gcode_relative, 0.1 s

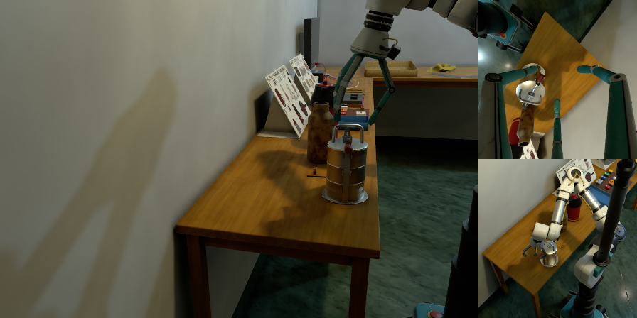R 380 85 282, 24 0 -97, 96 11 24, 95, tips 0 -54 200, 47 27 199, -46 27 200. Camera 333 1051 523, 30 -89 -35, -95 -31 -4

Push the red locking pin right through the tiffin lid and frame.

M2
